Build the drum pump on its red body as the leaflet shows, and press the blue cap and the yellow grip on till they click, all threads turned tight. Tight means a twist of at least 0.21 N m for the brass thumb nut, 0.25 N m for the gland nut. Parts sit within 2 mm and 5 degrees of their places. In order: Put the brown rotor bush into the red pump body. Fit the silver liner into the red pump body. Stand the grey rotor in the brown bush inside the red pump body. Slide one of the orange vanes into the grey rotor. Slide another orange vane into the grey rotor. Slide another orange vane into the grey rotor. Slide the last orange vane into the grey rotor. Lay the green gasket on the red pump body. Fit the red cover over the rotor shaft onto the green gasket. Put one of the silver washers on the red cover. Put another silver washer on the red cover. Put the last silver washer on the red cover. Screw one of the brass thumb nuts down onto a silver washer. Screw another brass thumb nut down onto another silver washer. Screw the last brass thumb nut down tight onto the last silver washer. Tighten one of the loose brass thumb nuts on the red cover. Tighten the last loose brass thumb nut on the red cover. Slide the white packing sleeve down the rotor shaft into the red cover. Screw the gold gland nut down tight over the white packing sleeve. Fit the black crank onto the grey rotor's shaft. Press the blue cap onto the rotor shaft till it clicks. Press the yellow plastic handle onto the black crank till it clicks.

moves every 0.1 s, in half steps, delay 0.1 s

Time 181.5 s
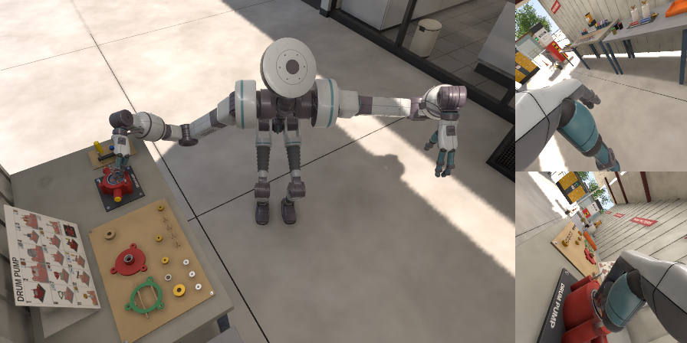C548 R338787508474581448536459417000t530554600i526559654m508554593e395828614 L674742479500600499499501600119t521514652i530370654m506370654e703763586

R517474509
R509486506
hold
hold
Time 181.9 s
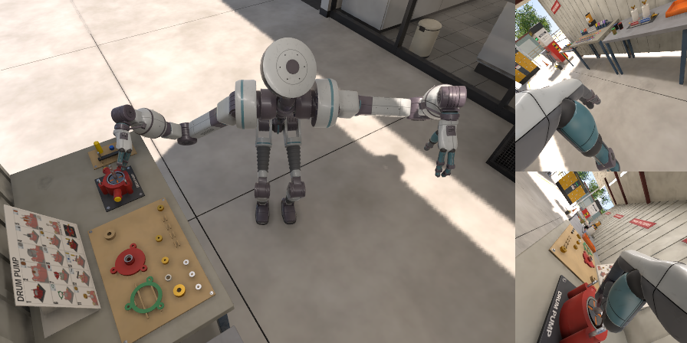C548 R341782509474581448536459417000t530554600i526559653m508554593e394827614 L674742479500600499499501600119t521514652i530370654m506370654e703763586

hold
R500486500
R500474500502498500500
R498474498513498496500
